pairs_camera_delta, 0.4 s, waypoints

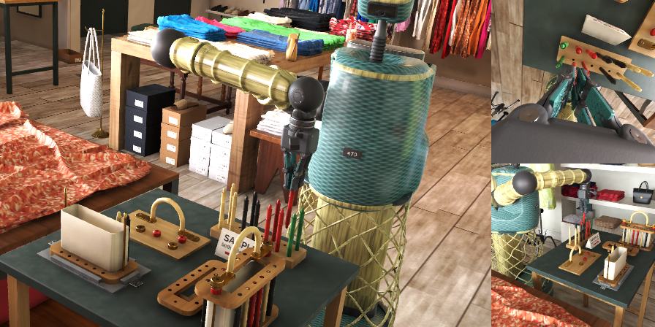R 124 47 1570, -10 93 35, -84 -27 48, 6. Base. Camera 801, 10 -93 -36

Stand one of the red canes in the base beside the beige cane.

position x=-33 y=-76 z=-40 rotation rx=+0.2 ry=+0.0 rz=+0.1 grip=-6
